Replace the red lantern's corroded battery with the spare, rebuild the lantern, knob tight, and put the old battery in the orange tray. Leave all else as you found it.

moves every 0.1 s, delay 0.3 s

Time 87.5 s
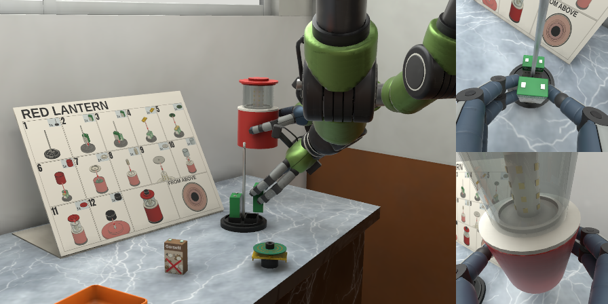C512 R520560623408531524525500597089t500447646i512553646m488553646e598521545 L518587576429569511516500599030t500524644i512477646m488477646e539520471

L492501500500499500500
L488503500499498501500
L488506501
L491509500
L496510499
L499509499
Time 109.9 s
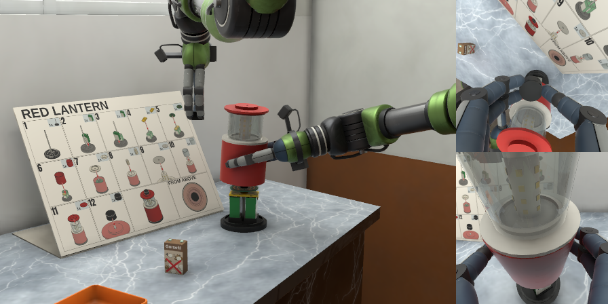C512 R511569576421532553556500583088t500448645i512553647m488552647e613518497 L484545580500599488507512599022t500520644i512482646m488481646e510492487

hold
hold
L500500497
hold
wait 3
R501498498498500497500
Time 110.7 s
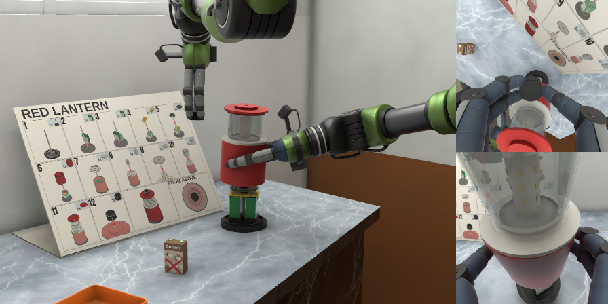C512 R511569576421532553556500583088t500448645i512553647m488552647e613518497 L484545579499599488507512599022t500520644i512482646m488481646e510492486

R501498498496500495500
R501498498496500495500
hold
hold
hold
hold
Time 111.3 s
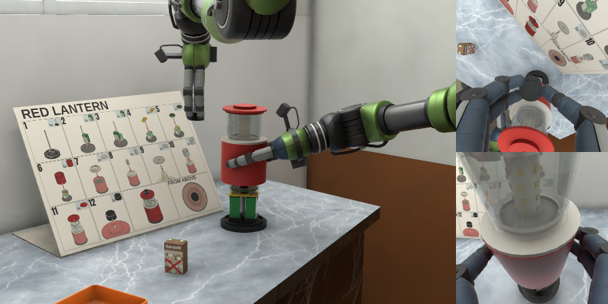C512 R511569576423537552556501583088t500448645i512553647m488552647e613518497 L484545579499599488507512599022t500520644i512482646m488481646e510493486

R501499499
hold
R501500499
hold
hold
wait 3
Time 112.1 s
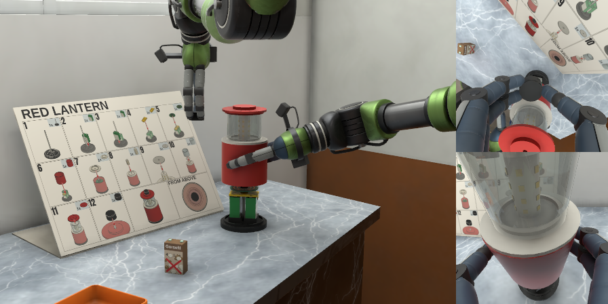C512 R511570576423538551556501583088t500448645i512553647m488552647e613518497 L484545579499599488507512599022t500520644i512482646m488481646e510492486

hold
R500499498
hold
hold
R500499499
hold
R500500500
hold
Lt500484495m500515495
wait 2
Lm500514495
Lt500484494i500515494m500513495
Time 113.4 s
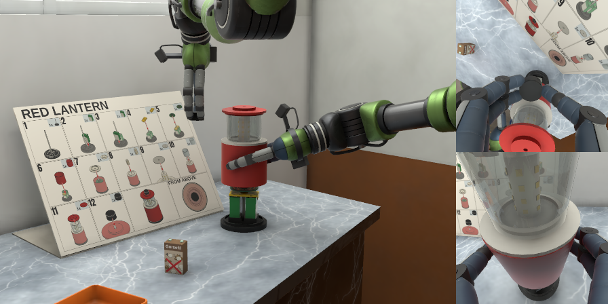C512 R511570576423538551556501583088t500448645i512553647m488552647e613518497 L484545579499599488507512599022t500520644i512482646m488481646e510492486

Lt500485495i500514495m500512496
hold
R501498498 Lt500486495
hold
Li500513495
R500499499
R500501499
R500505499
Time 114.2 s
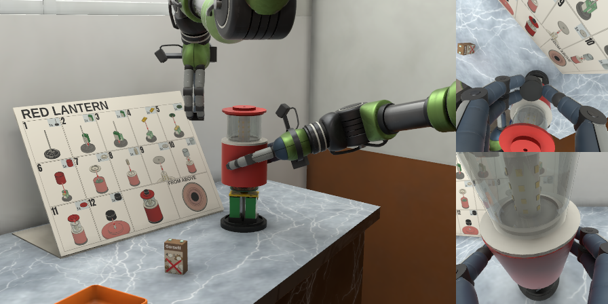C512 R511570576423538551556501583088t500448645i512553647m488552647e613518497 L484545579499599488507512599022t500521645i512482646m488481646e510492486

R500509499
R500512499
R500513499
R500515499
R500517499
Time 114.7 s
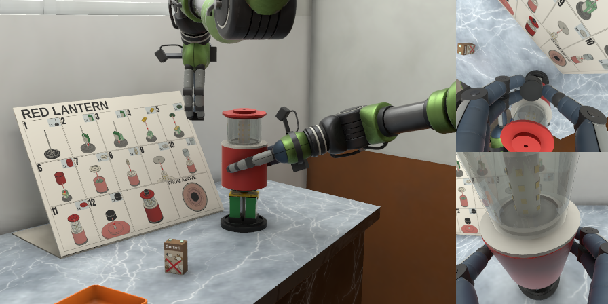C512 R511572576423538551556501583088t500448645i512553647m488552647e612518497 L484545579499599488507512599022t500521645i512482646m488481646e510492486

R501520499
R501519499
R501515499
R500511499
R500508499
